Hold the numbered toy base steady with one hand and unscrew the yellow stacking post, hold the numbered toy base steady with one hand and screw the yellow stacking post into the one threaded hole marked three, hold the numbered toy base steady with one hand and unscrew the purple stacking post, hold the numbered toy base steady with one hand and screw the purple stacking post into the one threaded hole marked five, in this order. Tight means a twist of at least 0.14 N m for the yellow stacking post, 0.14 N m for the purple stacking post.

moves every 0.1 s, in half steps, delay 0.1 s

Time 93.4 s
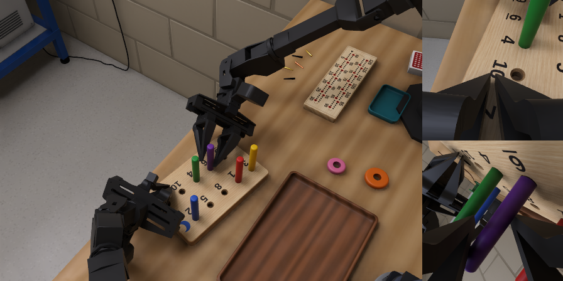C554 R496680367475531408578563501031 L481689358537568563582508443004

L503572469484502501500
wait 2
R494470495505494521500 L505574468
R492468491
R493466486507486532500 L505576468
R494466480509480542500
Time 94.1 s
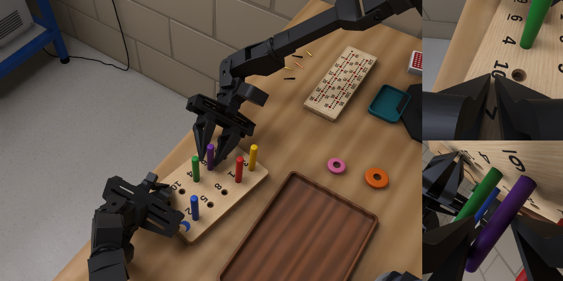C554 R496680367475531408578563501031 L481689358537568564582508444004

R495466475512472550500
R496466466514464556500 L505578468
R499466455515458558500 L505580468
R500466447515454558500
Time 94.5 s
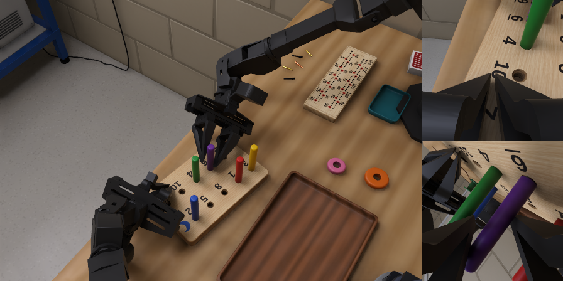C554 R496680367480533408576564507031 L481689358537568564582508444004

R502466436514450556500
R504466427511448555500
R507466425508450555500 L506582467
R510466426506454552500
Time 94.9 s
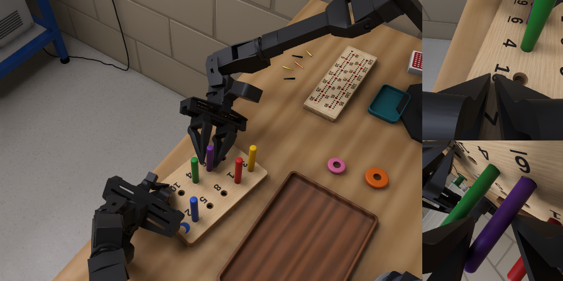C554 R496680366491536407574565519032 L481689358537568564582508444004

hold
R510466426502464552500
L505584465
hold
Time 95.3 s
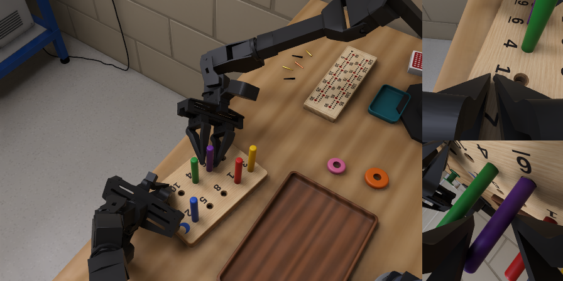C554 R496680366496538408573564523032 L481689358537568564582509444004

R507466428500466550500
R502464446501462548500
R497464463501460540500
R494466477501466530500 L505586465
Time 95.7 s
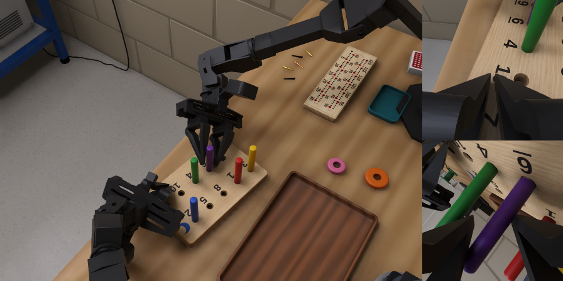C554 R496680366500539408572564527033 L481689358537567564582509444004

R495466489500474522500
R495466496500484514500
R494466502498488508510
R494468502498492511508
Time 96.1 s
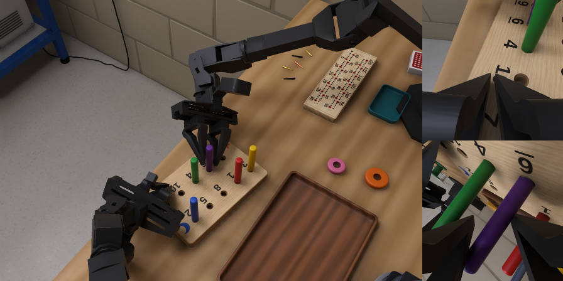C554 R496680366509540409573560533031 L481689359537567564582509444004

hold
hold
R494478502498500504500
R494456502496508501500
R493432500492520496500
